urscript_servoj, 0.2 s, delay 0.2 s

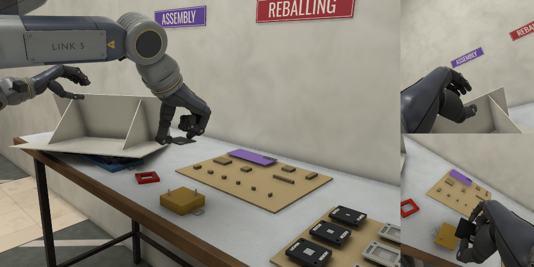R joints 3 -53 49 135 54 -58 -13, 209 -349 151, 8 14 -99, 92 -40 1, 24, tips 17 20 106, 17 74 108, 6 45 63, -10 43 56, -21 42 51. L joints 19 -42 -18 115 122 -32 -123, 383 59 219, 77 -43 -48, -53 0 -85, 30, tips 15 -25 124, 21 -69 125, 4 -69 125, -12 -70 122, -28 -72 109. Torso joints 670. Base. Camera -350 -633 335, 89 38 -25, 40 -92 1
servoj([0.0513, -0.9262, 0.8579, 2.3508, 0.9496, -1.0100, -0.2323]) # right
rq_move(190) # right
set_thumb([0.017, 0.020, 0.106]) # right
set_index([0.017, 0.074, 0.108]) # right
set_middle([0.006, 0.045, 0.063]) # right
set_ring([-0.010, 0.043, 0.056]) # right
set_little([-0.021, 0.042, 0.051]) # right
servoj([0.3310, -0.7295, -0.3146, 1.9993, 2.1365, -0.5540, -2.1496]) # left
rq_move(176) # left
set_thumb([0.015, -0.025, 0.124]) # left
set_index([0.021, -0.069, 0.125]) # left
set_middle([0.004, -0.069, 0.125]) # left
set_ring([-0.012, -0.070, 0.122]) # left
set_little([-0.028, -0.072, 0.109]) # left
set_torso([0.670])
set_base([0.000, 0.000, 0.0000])

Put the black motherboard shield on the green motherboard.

servoj([0.0506, -0.9262, 0.8603, 2.3519, 0.9508, -1.0120, -0.2313]) # right
rq_move(229) # right
set_thumb([0.017, 0.024, 0.106]) # right
set_index([0.018, 0.068, 0.105]) # right
set_little([-0.021, 0.042, 0.050]) # right
servoj([0.3889, -0.7919, -0.1878, 1.6968, 2.4333, -1.0197, -2.4914]) # left
rq_move(177) # left
set_thumb([0.015, -0.025, 0.125]) # left
set_middle([0.004, -0.069, 0.126]) # left
set_little([-0.027, -0.072, 0.109]) # left
set_base([0.000, 0.000, -0.0001])
